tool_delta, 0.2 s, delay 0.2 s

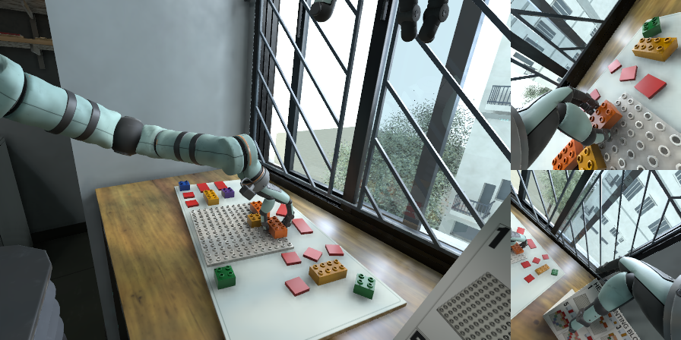R 84 -47 210, 0 100 0, 88 0 48, 81, tips 13 -10 103, 18 89 104, 3 90 105. L 65 323 534, 0 100 1, -94 0 -33, 29, tips 12 -17 104, 20 -59 105, 4 -59 105. Camera 356, 2 33 94, 100 -5 0

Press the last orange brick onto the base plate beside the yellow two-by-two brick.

R500500500t500500500 L500501500500500500512t500504500i500492500m500493500
